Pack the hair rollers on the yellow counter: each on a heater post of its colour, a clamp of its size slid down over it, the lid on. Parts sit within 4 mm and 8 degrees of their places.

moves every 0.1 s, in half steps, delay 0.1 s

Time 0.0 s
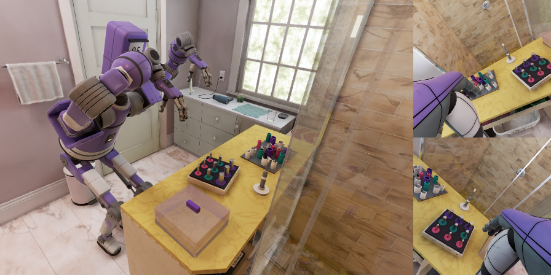C528 R475587452500600500587500451096t515488623i521606624m504606625r487607622e425557397 L498573534500600500413500549096t515512623i521394624m504394625r487393622e453574597

hold
B500501499
B500503497
B499506493
B499510489
B499514485
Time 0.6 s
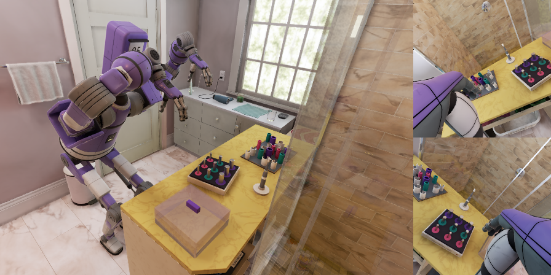C528 R475587452500600500586500450096t515488623i521606624m504606625r487607622e424557398 L499573534500600500413500550096t515512623i521394624m504394625r487393622e456574597

B499517483
B499520479
B498523476
B498525473
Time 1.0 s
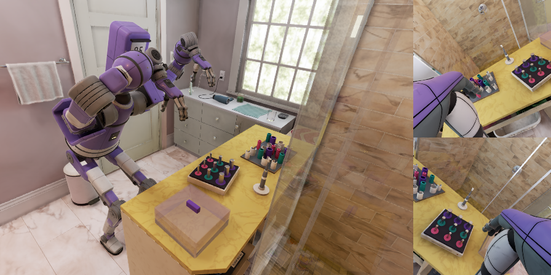C528 R476587454500600500584500445096t515488623i521606624m504606625r487607622e422557403 L504573534500600500416500555096t515512623i521394624m504394625r487393622e465574600

B498528470
B499530468
B498533465
B498535463
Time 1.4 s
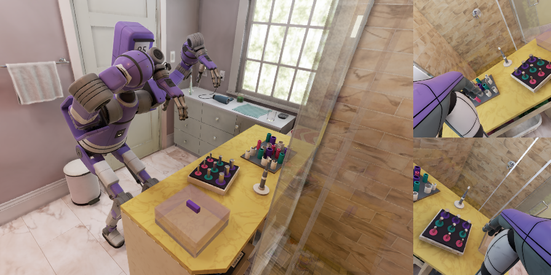C528 R477587456500600500578500438096t515488623i521606624m504606625r487607622e419557411 L512573533500600500421500562096t515512623i521394624m504394625r487393622e480574603

B498536462
B498538460
B498539459
B498540457
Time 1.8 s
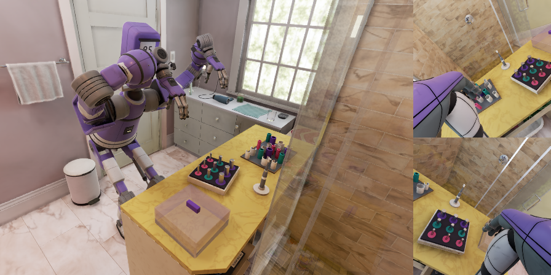C528 R479587459500600500571500429096t515488623i521606624m504606625r487607622e415557421 L523573532500600500429500570096t515512623i521394624m504394625r487393622e498574605

B498540457
B498541456
B498541457
B498542456
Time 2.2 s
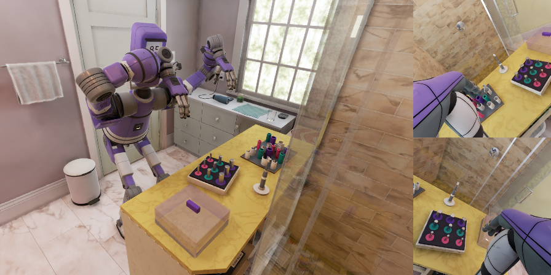C528 R481587462500600500561500421096t515488623i521606624m504606625r487607622e413557432 L534573529500600500438500579096t515512623i521394624m504394625r487393622e519574604

B498540457
B498540457
B498538460
B498537461
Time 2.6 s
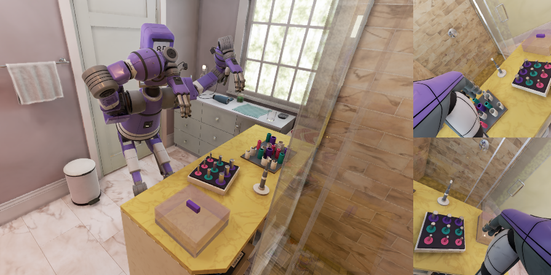C528 R484587465500600500551500414096t515488623i521606624m504606625r487607622e413557444 L544573525500600500449500586096t515512623i521394624m504394625r487393622e539574601

B498535463
B498534464
B498532466
B498530468
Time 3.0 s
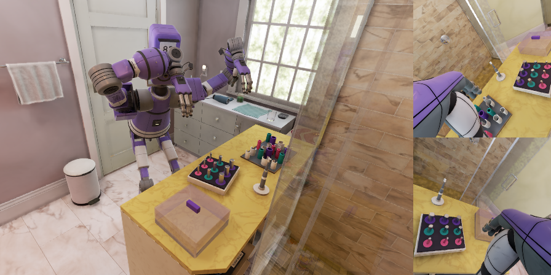C528 R486587468500600500542500409096t515488623i521606624m504606625r487607622e413557453 L553573520500600500458500591096t515512623i521394624m504394625r487393622e555574597

B499528471
B499524474
B499521477
B498518480
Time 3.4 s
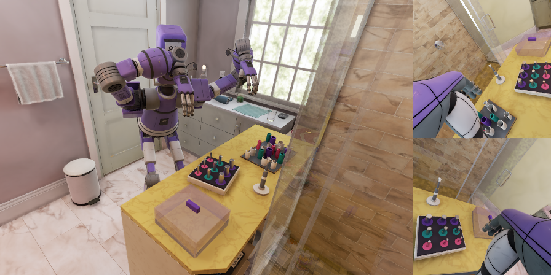C528 R489587469500600500534500406096t515488623i521606624m504606625r487607622e414557460 L559573516500600500466500594096t515512623i521394624m504394625r487393622e567574592

B499515484
B499512488
B499509491
B499506494
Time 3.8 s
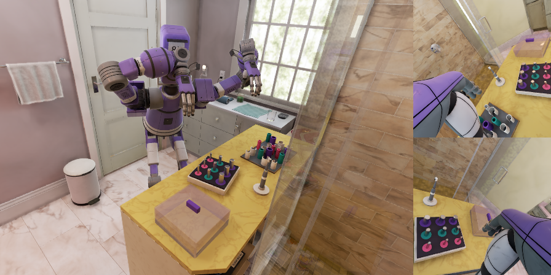C528 R490587469500600500530500405096t515488623i521606624m504606625r487607622e415557464 L562573513500600500470500595096t515512623i521394624m504394625r487393622e573574590

hold
hold
hold
hold
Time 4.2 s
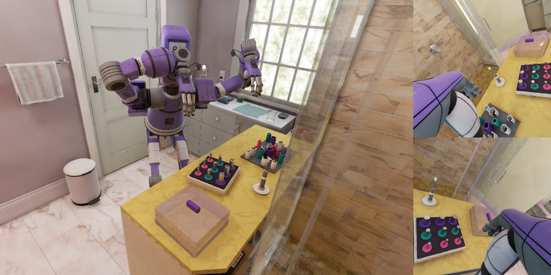C528 R490587470500600500529500404096t515488623i521606624m504606625r487607622e415557464 L563573513500600500471500596096t515512623i521394624m504394625r487393622e573574590

Li501500500r500511501
Li502500500m501500500r500542494
Li502500500m502500500r502563467
Lm502500500r503550448
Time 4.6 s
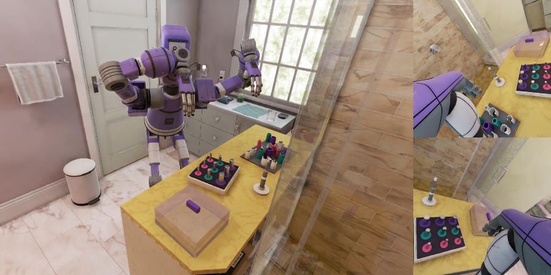C528 R490587470500600500529500404096t515488623i521606624m504606625r487607622e415557464 L563573513500600500471500596096t515512623i523395624m505394625r487424620e573574590

Lr502522457
Lr501503477
hold
Li500502501r500499496
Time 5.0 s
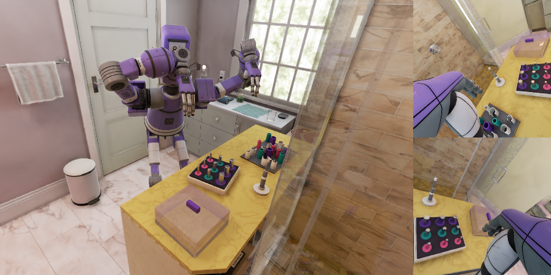C528 R490587470500600500529500404096t515488623i521606624m504606625r487607622e415557464 L563573513500600500471500596096t515512623i523394624m506394625r490461570e573574590

R490500496 L505508497t500494501i500509501m500506500
R471500491500502500500 L515524495500498500500t500489501i500514501m500512500
R449500485500504500500 L528542490t500488501i501512500m500512500
R433500479500504500500 L539558486500496500500t500487500i501510500m500512500
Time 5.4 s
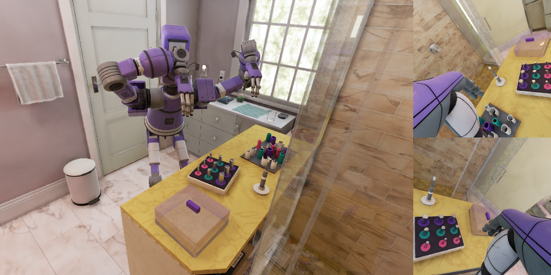C528 R486587468500600500528500404096t515488623i521606624m504606625r487607622e410559464 L565576512500600500470500595085t515504624i523407626m506403625r490460566e576579588

R435500480500504500500 L537560485500496500500t500488500i500511500m500512500e535582459
R452500485 L527546487501496498500t500487500i500511500m500512500e521556473
R464500490 L522536490t500487500i500511500m500512500e501520508
R468500491502502501500 L521534491500498500500t500489500i500505500m500512500e484494539
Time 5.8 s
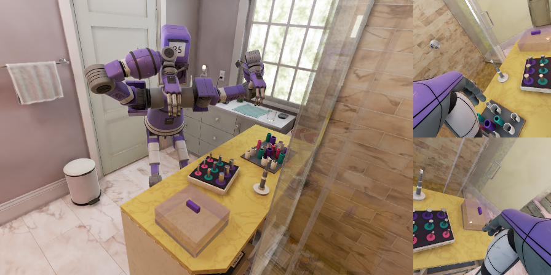C528 R474587465501600500526500403096t515488623i521606624m504606625r487607622e399562463 L572587509500600500468500595055t515488624i524420626m506418625r490460566e581591583

R467500490 L522536493500496500500t500492500i500506500m500505500
R454500486500504500500 L530550487500496500500t500498500m500504500
R435500480499504502500 L540570479500496500500t500501500i500502500m500501500
R425500477499506502500 L545580473500494500500t501491499i499505499m500507499r500500499
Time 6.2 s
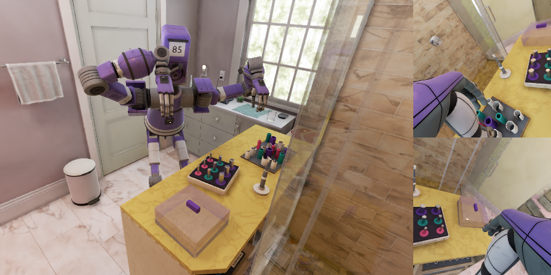C528 R465587462500600500524500403096t515488623i521606624m504606625r487607622e390565464 L577596507500600500465500594039t515480624i524427626m506426625r490460566e576589592

R423500476e426526521 L543584469500494500500t500500499i500501500m500501500r500500501
R423500476500504500500e427526526 L540586463498494499500t499500500r500500501
R420500476500504500500 L533584459498494499500t499503500
R423498476500506500500 L521580455498494499500
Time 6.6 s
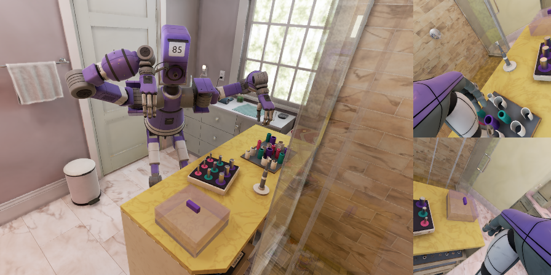C528 R449587457500600500521500402096t515488623i521606624m504606625r487607622e375571469 L586613500500600500462500592035t515478624i524428626m506428625r490460566e576588593

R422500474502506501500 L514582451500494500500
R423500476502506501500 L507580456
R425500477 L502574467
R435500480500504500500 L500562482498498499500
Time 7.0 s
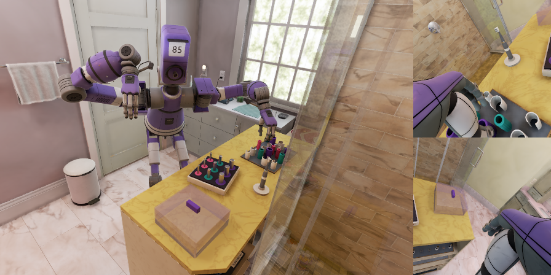C528 R435587453500600500518500402096t515488623i521606624m504606625r487607622e365576474 L589628492499600500459499591036t515479624i524428626m506428625r490460566e579590588

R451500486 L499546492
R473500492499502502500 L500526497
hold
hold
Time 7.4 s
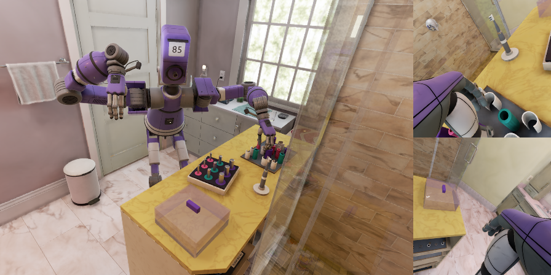C528 R424587450500600500516500401096t515488623i521606624m504606625r487607622e358581479 L589638489500600500458500591036t515479624i524428626m506428625r490460566e580591587

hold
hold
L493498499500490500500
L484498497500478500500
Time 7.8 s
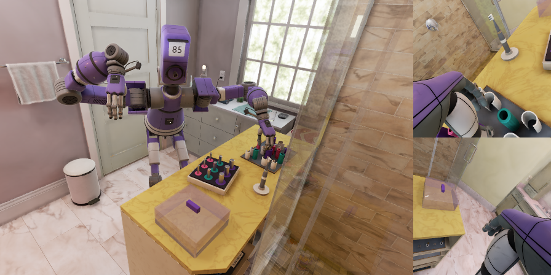C528 R424587450500600500516500401096t515488623i521606624m504606625r487607622e358581479 L588638489500600500456500590036t515479624i524428626m506428625r490460566e580591586

L474498493500470500500
L471498493500466500500
L473498495500468500500
L480498496500474500500
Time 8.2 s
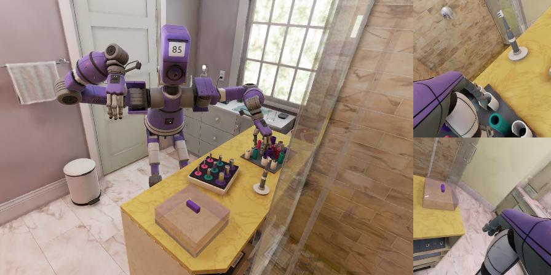C528 R424587450500600500516500401096t515488623i521606624m504606625r487607622e358581479 L583638488500600500439500579036t515479624i524428626m506428625r490460566e581593583

L489498498
hold
L499500502500500500500
hold
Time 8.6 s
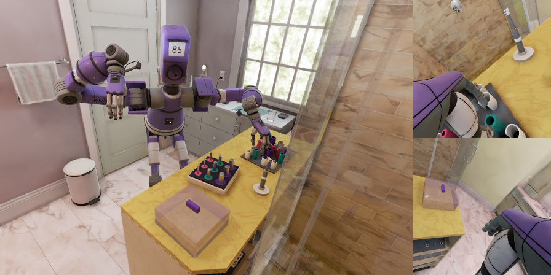C528 R424587450500600500516500401096t515488623i521606624m504606625r487607622e358581479 L581638488500600499432500573036t515479624i524428626m506428625r490460566e582595580

hold
hold
L500514500
L500528500t500498501i500504500m500503500
L499534502t500492501i500509500m500508500
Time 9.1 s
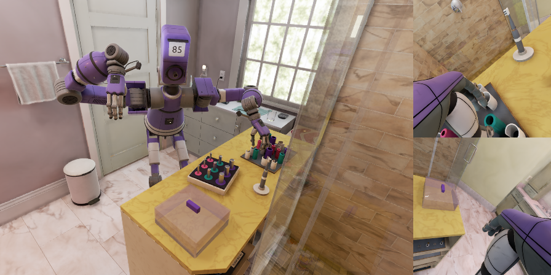C528 R424587450500600500516500401096t515488623i521606624m504606625r487607622e358581479 L581639488500600499432500573036t515479624i524428626m506428625r490460566e582595580

L499528502t500488500i500511500m500512500
L500516500t500494500i500506500m500505500
L500508500t500499500m500502500
Lt501495499i499503499m500501499r500500499
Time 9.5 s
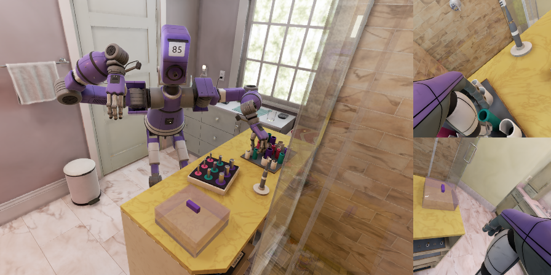C528 R424587450500600500516500401096t515488623i521606624m504606625r487607622e358581479 L581644488500600499432501573021t514472625i524437626m506436626r490460566e582595580

Lt501490497i499505498m500503498r500500497
Lt502488496i499506498m500504498
L500498500r500500497
L498482499r500500497
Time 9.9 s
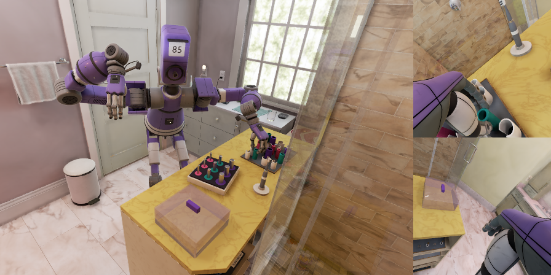C528 R424587450500600500516500401096t515488623i521606624m504606625r487607622e358581479 L581644488500600499432500573019t515470624i524437625m506437625r490459564e582595580

L497462495r500500497
L488438487500502500500r500500497
L473422476500506500500
L452424458500510500500r500499497
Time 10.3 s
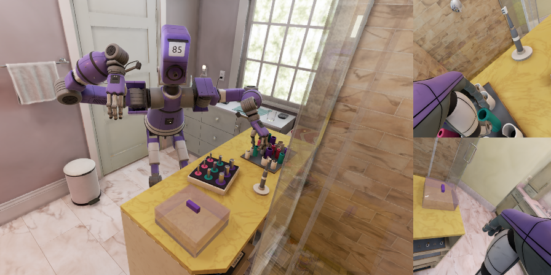C528 R424587450500600500516500401096t515488623i521606624m504606625r487607622e358581479 L579635486500600499433501574019t515470624i524437626m506437625r490459560e584598576

L437440445501512498500e516546387
L427460434503514500500e510542376
L421474429500514500500t501490498i499507498r500499498e497530373
L417486428500516500500
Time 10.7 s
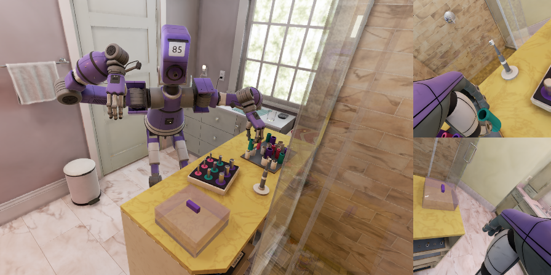C528 R424587450500600500516500401096t515488623i521606624m504606625r487607622e358581479 L566624474500600500440500580019t515470624i524437626m506437625r490458557e585606551

L416492426500516500500
L417494428500516500500e473502394
L419494429500514500500e469488404
Re498496506 L419492429500514500500e466484412
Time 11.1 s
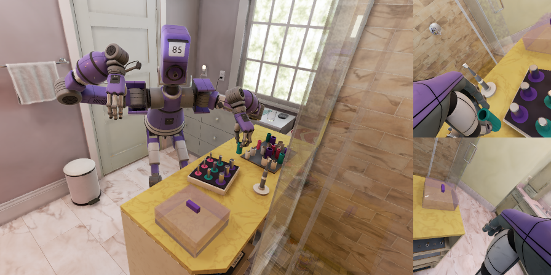C528 R424587450500600500516500401096t515488623i521606624m504606625r487607622e359581479 L549622459500600501449500586019t515470624i524437626m506437625r490458556e580607528

L416494426499516502500e462476419
L420494428497516500500e456480422
R500500500 L420494430497516500500e452484427
L423498433500516500500
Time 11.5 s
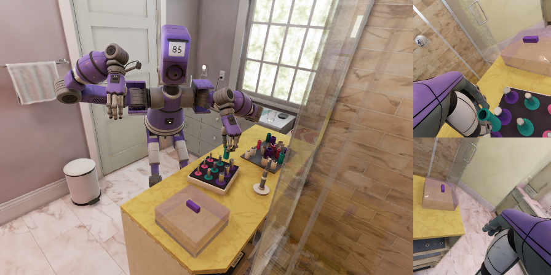C528 R424587450500600500516500401096t515488623i521606624m504606625r487607622e358581480 L531620444500600500459500591019t515470624i524437626m506437625r490458556e571603511

L429500438499514502500
L447508454499510502500
L467510471
L483508486498502499500
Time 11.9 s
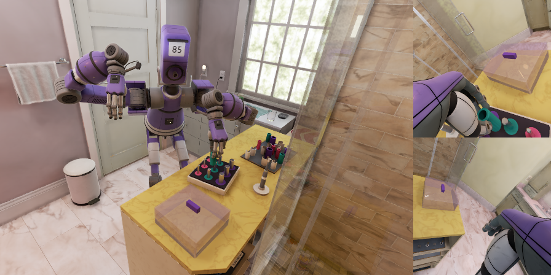C528 R424587450500600500516500401096t515488623i521606624m504606625r487607622e358580480 L518621433500600501467499594019t515470624i524437626m506437625r490458556e562603501

L494504495498502499500
hold
hold
hold
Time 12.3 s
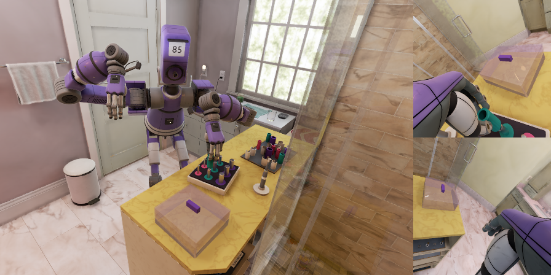C528 R424587450500600500516500401096t515488623i521606624m504606625r487607622e358580480 L517622432500600500468500595019t515470624i524437626m506437625r490458556e562603501

L500508500
L499516502
L499522502
L500522500
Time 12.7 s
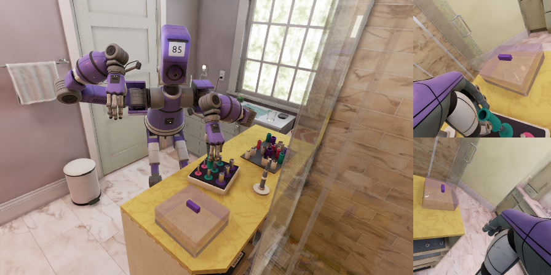C528 R424587450500600500516500401096t515488623i521606624m504606625r487607622e358580480 L517624432500600500468500595019t515470624i524437626m506437625r490458556e562605501

L500526500
L500528500
L500534500
L502536501
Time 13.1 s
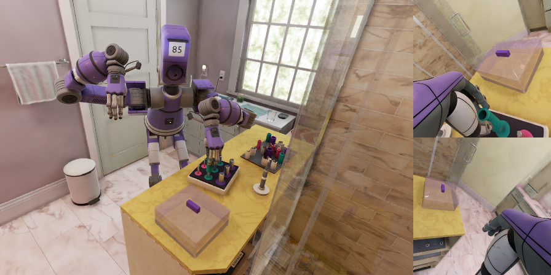C528 R424587450500600500516500401096t515488623i521606624m504606625r487607622e358580480 L517629432500600500468500595019t515470624i524437626m506437625r490458556e562608502

L500534503
L499528502
L500516500
hold
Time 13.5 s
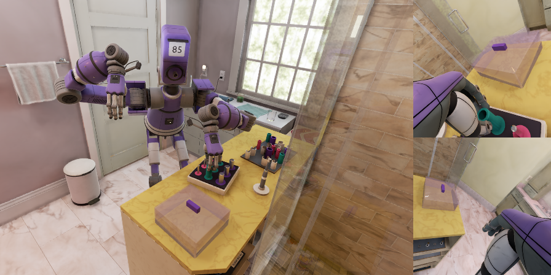C528 R424587450500600500516500401096t515488623i521606624m504606625r487607622e358580480 L517636432500600500468500595019t515470624i524437626m506437625r490458556e563611503

hold
hold
Lt500495499i499504499m500502500
Lt500499500i500501500m500501500
Lt500501500i500499500m500499500
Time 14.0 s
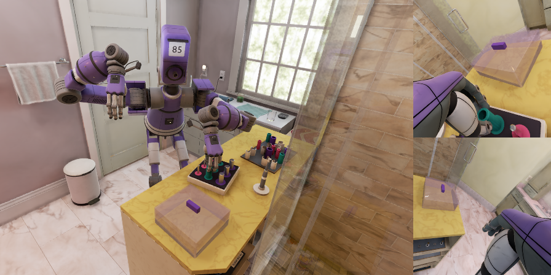C528 R424587450500600500516500401096t515488623i521606624m504606625r487607622e358580480 L517636432500600500468500595019t515471624i524437626m506437625r490458556e563611503

Lt500501500i500498500m500498500
Lt500502500i500497500m500497500
L500496500t500502500i500497500m500497500
L500478500t500506500i500493500m500494500r500501504e501484498
L505458504t500501500i499498500m500499500r500502506e504472498
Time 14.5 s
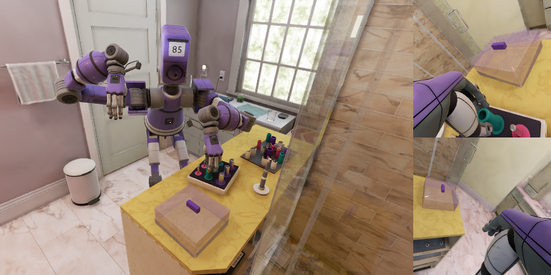C528 R424587450500600500516500401096t515488623i521606624m504606625r487607622e358580480 L517636432500600500468500595026t515474625i524433626m506433625r490458556e563610503

L526458528t500501500i499499500m500499500r500502506e524478521
L552472556r500501506e548490552
L572486579e562498581
L577500585e563504595
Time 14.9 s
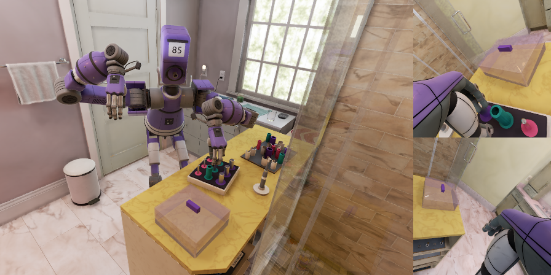C528 R424587450500600500516500401096t515488623i521606624m504606625r487607622e358581480 L524628440500600499468501595030t515476625i524431626m506431625r490460564e571607512

L578508587502500501500r500500501e560504608
L580510588e553500618
L581506589e546492627
L580506588e535484634
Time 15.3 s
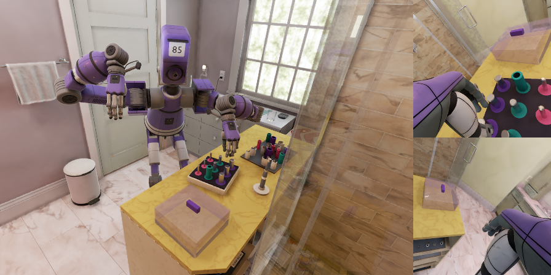C528 R424587450500600500516500401096t515488623i521606624m504606625r487607622e358581480 L539629455500600500468500595030t515476625i524431626m506431625r490460566e580608530

L580508588
L580508588
L578508587
L581506587
